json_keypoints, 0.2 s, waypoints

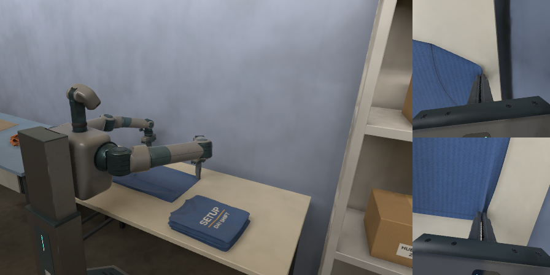R 739 -215 815, 1 0 -100, 100 9 1, 4. L 813 300 815, 1 0 -100, 100 9 1, 2. Base. Camera -666 -1124 1664, 81 49 -32, 53 -84 5
{"right": {"points": [737.9, -215.3, 934.5, 726.7, -216.0, 814.5, 750.8, -213.8, 814.6]}, "left": {"points": [812.1, 300.3, 934.5, 824.2, 301.2, 814.6, 802.2, 299.1, 814.4]}, "base": [0.0, 0.0, 0.000]}

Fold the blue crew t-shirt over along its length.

{"right": {"points": [735.7, -216.4, 931.4, 724.8, -216.7, 811.4, 746.5, -214.8, 811.4]}, "left": {"points": [808.8, 300.5, 930.6, 819.9, 301.5, 810.7, 799.4, 299.7, 810.6]}, "base": [-0.2, 0.0, 0.000]}
